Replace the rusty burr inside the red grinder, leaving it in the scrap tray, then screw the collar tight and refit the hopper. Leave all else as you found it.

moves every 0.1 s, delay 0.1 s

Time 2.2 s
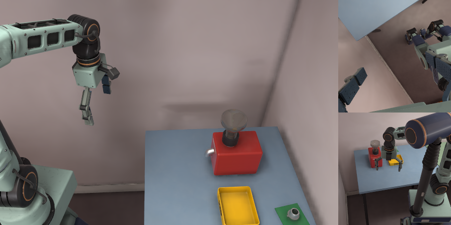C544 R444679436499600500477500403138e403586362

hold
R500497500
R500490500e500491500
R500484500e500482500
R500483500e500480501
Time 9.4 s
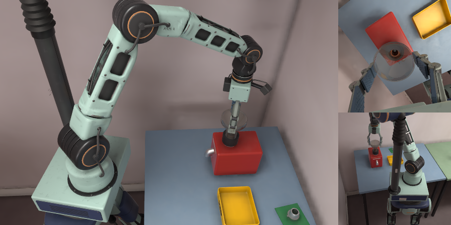C544 R556701445500600500477500403089e481593420

R492475492
R484480482
R474497470
R466515462500500500500
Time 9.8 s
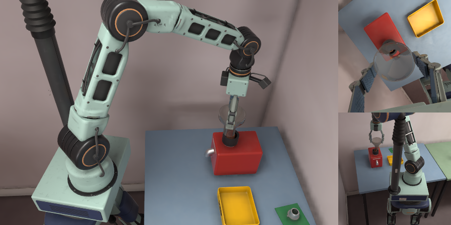C544 R551692440500600500477500403089e475589415

R464530460
R466539461
R470546465
R472551469
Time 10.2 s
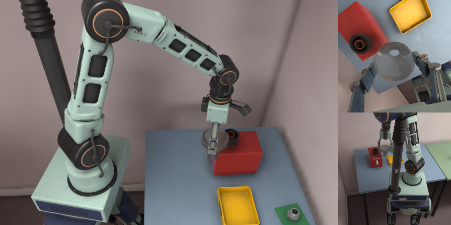C544 R536706422501600501477501403089e467584406

R477555475
R481558480
R488556487
R494548493
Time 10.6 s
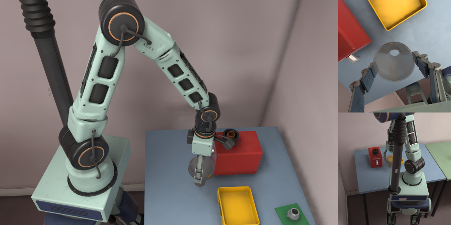C544 R526731412500600500477500403089e475587408

R498534497
R499521500
R499509501
hold
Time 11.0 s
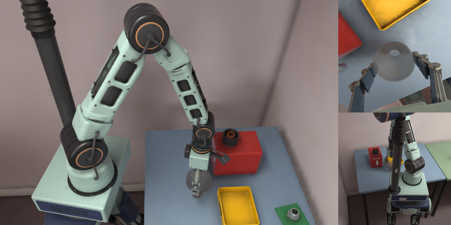C544 R525743411500600500477500403089e487594411

R500503500500500501500
hold
hold
R500500500
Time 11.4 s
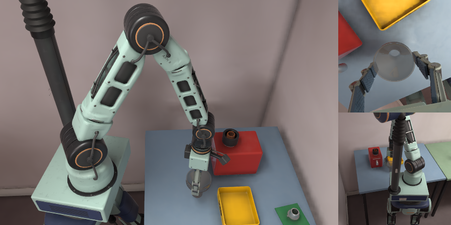C544 R525743411500600500477500403089e488594410

hold
hold
hold
R500500500500500500519
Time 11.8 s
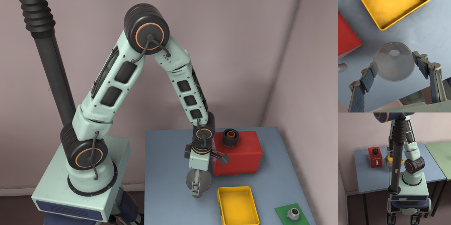C544 R525743411500600500477500403089e488594411

hold
hold
hold
hold
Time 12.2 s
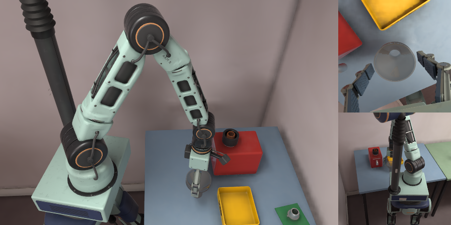C544 R525743411500600500477500403108e488594410

R500491500500501500500
R499480501500503500500
R501469504500517500500
R506462507500535500500
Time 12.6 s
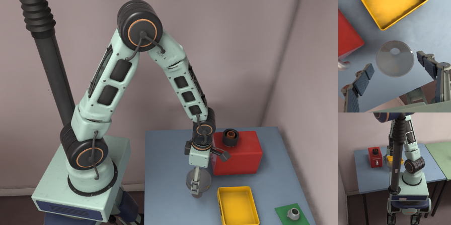C544 R525737411500600500472500404108e484591410

R511464512500544500500
R514470515500547501500
R515477517500548501500
R516482518500548501500
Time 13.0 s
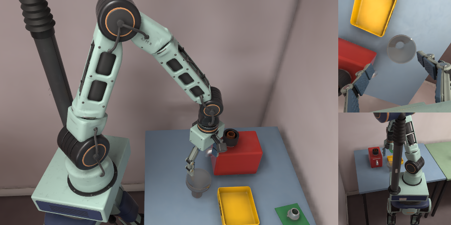C544 R530723416500600500419500442108e472587412

R516485519500547500500
R517487519500547500500e498507522
R517488520500548500500
R518490520500546500500
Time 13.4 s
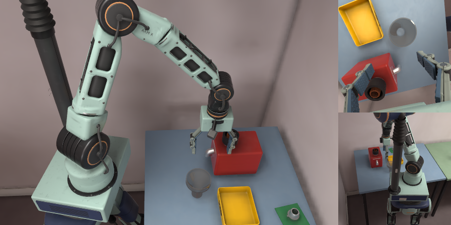C544 R538716424500600500401500510108e471589420

R519491521500547500500
R520492522500548500500
R523493526500547500500
R525495528500545500500
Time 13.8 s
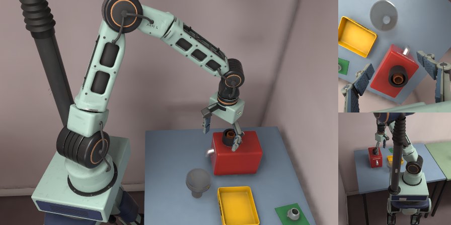C544 R546712434500600500431500573108e472594431

R523498526500536500500
R519502522500522500500
R511502512501511500500
R504501504
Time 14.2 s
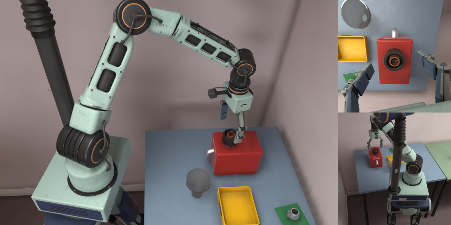C544 R556712444500600499471500596108e476603442

hold
hold
R502510499500499500468
R503520498
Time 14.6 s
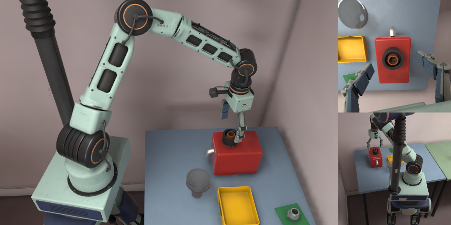C544 R556712445500600500472500596108e477604443

R503525498
R501521500
R500512500
hold
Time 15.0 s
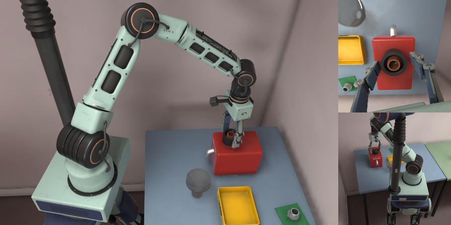C544 R557722444499600500471500596076e481608444

hold
R500500500
R500500500500500499460
R500500500500500500460
R500500500500500500460
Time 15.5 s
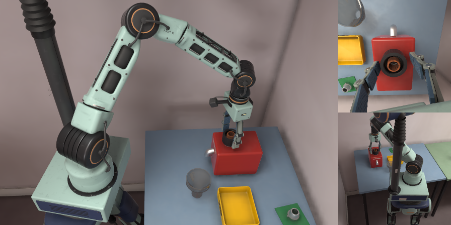C544 R557722444500600500471500596074e481608445

R500500500500500500460
R499501502500500500490
R499501502500500500490
R500501502500497500490
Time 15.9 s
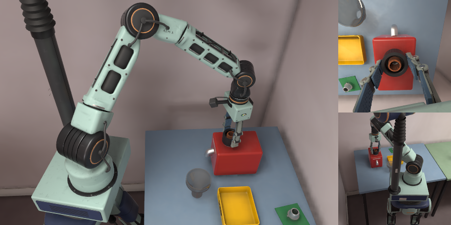C544 R557722443500600500472500596058e481608445

R500501502500478500500e501498497
R500500502500457500500
R500500502500448500500
R500500502500447500500
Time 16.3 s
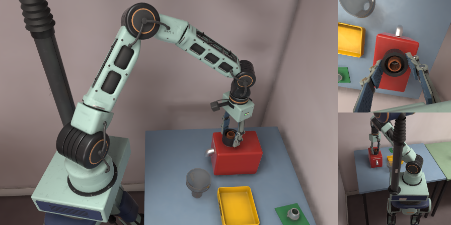C544 R557722443500600500443500582058e482607442

R500500502500446499500
R500500502501446499500
R500500502501445499500
R500500502501446499500
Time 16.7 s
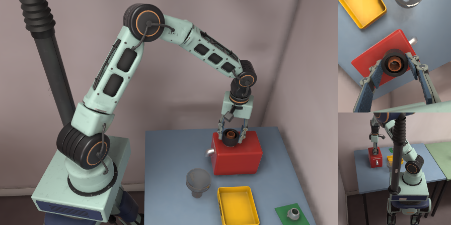C544 R557722444500600499401500516058e484603435

R500500502501446499500
R500499502501447499500
R500499502501446499500
R500499501501446500500
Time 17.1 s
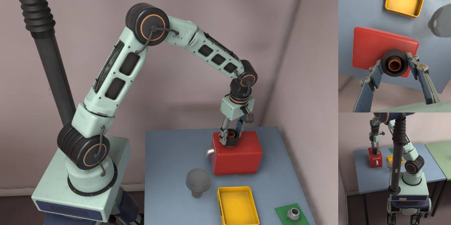C544 R557722444500600499420499440058e487601428

R500499501501446500500e504497487
R500499501501447500500
R500499501501447500500
R500499501501446500500
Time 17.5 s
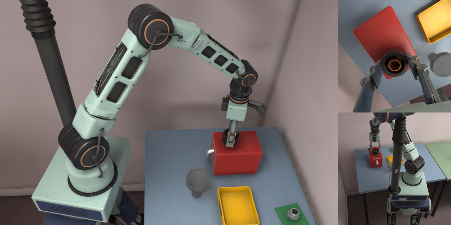C544 R557722444500600499487499401058e489599423

R500499501501447500500
R500499500500447500500
R500499500500447500500
R501499500500448500500
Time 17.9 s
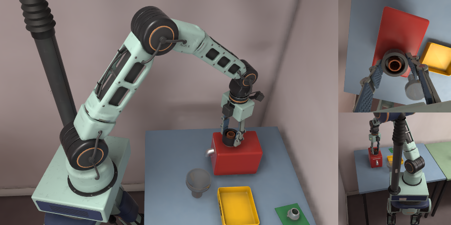C544 R557722444500600499563499423058e492599417

R501498500500447500500
R501498500500447500500
R501498499500447500500
R501498499500447500500
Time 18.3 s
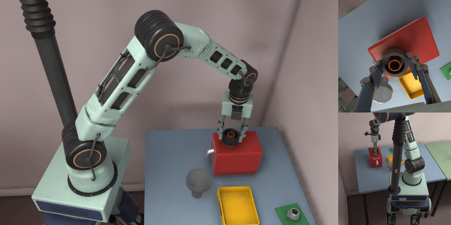C544 R557722444500600500600500491058e495599410

R502498499500447500500
R502498499500447500500
R502498499500447500500e506501489
R502498499500447500500
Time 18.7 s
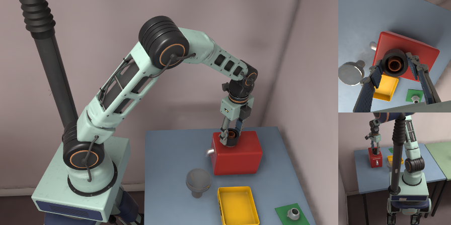C544 R556722444500600500575500566058e498599404

R502498499499448500500
R503498499499447500500
R503498499499447500500
R503498499499451499500
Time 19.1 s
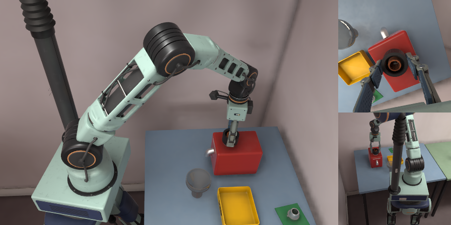C544 R556722444500600500505500600058e501601398

R503498499499469499500
hold
hold
hold
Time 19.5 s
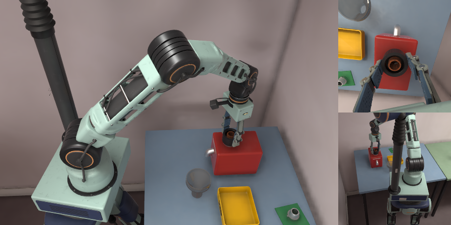C544 R556722444499600500459499591058e503602394

R500500500500500500500
hold
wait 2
R500500500500501500510
hold
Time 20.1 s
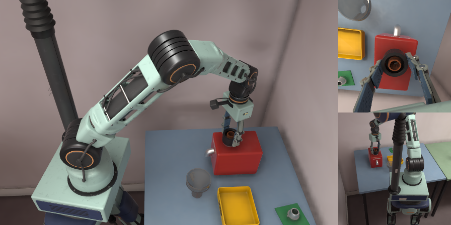C544 R556722444499600501458499591058e503602394

R500500500500500500500
hold
R500500499499508500500
R501499499499529499500
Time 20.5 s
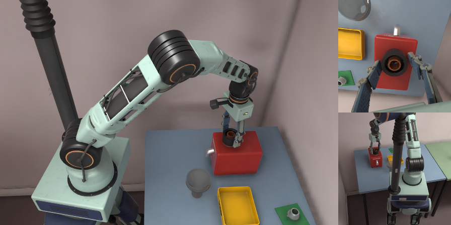C544 R556722444499600500460499592068e503602394

R502499500500546499500
R501499500501552500500
R500500500501553500500
R500500500500553500500
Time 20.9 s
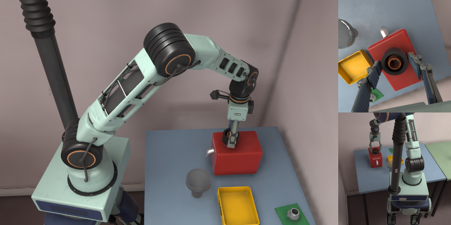C544 R557721444500600500526500597068e500600399

R499500501500553500500
R500500501500553500500
R500500500500553500500
R500500500500552500500
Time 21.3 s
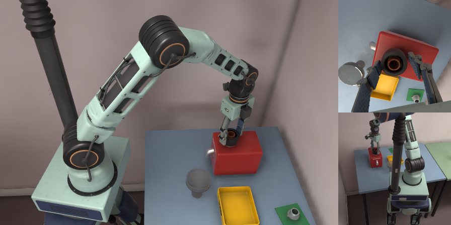C544 R557721444500600500588500548068e497599405

R499500500500553500500e492498516
R499500500501553500500
R500500501501552500500
R500500500500552500500
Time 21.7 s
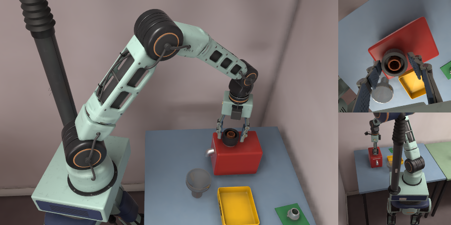C544 R557721444500600500596500470068e494598411

R500500500500553501500
R500500500500553501500
R500500500500553500500
R499501500500553500500
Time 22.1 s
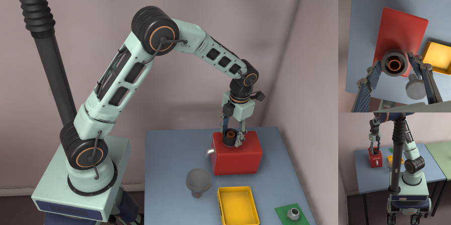C544 R557721444500600500545500411068e492598416

R499501500500553500500e492502517
R500500500500552500500
R500500501500553500500
R500500500500553500500
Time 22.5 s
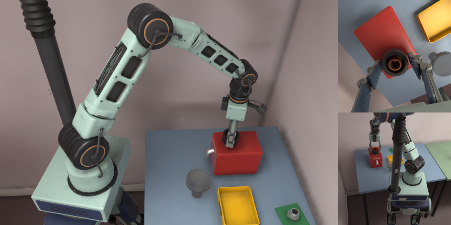C544 R557721444500600500467500406068e489599423

R500500500500552500500
R499500500500552500500
R499501500500553501500
R500501500500553501500
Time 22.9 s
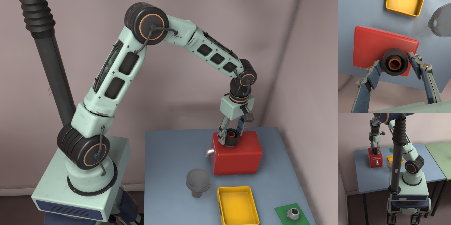C544 R557721444500600500409500458068e486600429

R500500501500553500500
R500500500500553500500e492507518
R500501500500553500500
R500501500500553500500
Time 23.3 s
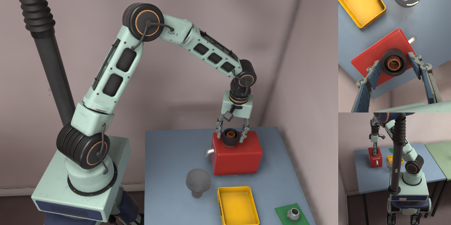C544 R557721444500600500407500536068e484603436

R499500500499553500500
R499500500499553501500
R500501501500544501500
R501501500500524500500
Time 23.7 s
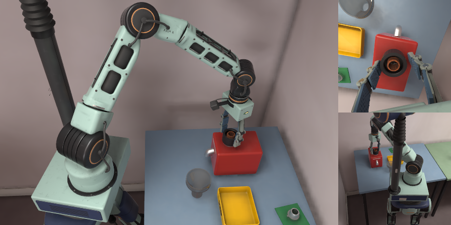C544 R557721444500600500460500592068e481607443

hold
hold
R500500500500500500460
R500500500500500500460
R500500500500500500460
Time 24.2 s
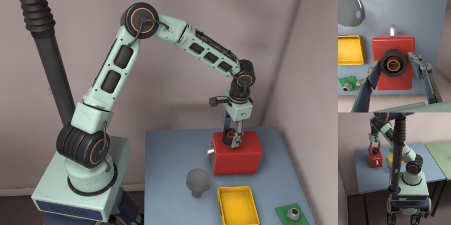C544 R557721444500600500472500596068e481608445

R499500500500500500460
R499500502500499500490
R499500502500499500490
R499500502500498500490
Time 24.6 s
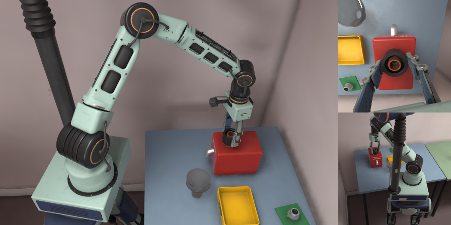C544 R557721444500600500472500596058e481608445

R499500502500482500500
R499500502500461500500
R499500502500449500500
R499500502500446500500
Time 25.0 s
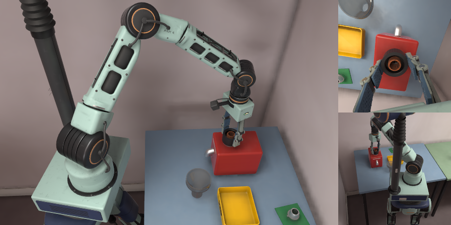C544 R557721444500600500446501584057e482606442

R499499502501446500500
R499499502501446500500e505493486
R499499501501446500500
R499499502501446500500
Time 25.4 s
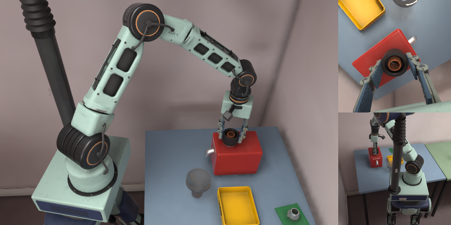C544 R557721444500600499402500521057e484603436

R499499501501446500500
R499499501500445500500
R499499501500446500500
R499499501501446500500
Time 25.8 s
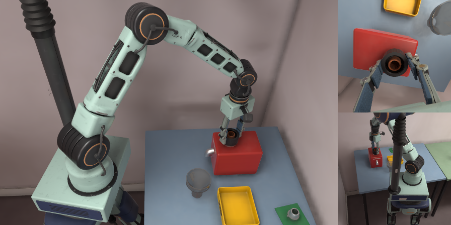C544 R557721444500600499417500444057e487600429

R499499501501446500500
R499498501500447500500
R499498501500447500500
R499498501500447500500
